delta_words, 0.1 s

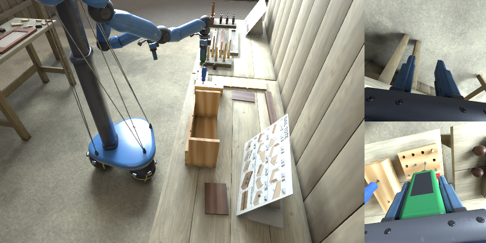R 140 794 1481, 1 100 0, 17 0 99, 46. L -208 873 1604, 12 99 4, -19 -1 98, 36. Base. Camera 993, 0 69 72, 100 1 0

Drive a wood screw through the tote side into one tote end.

R down 4 near 1 tipaway 0 close 10 L right 0 B500500500
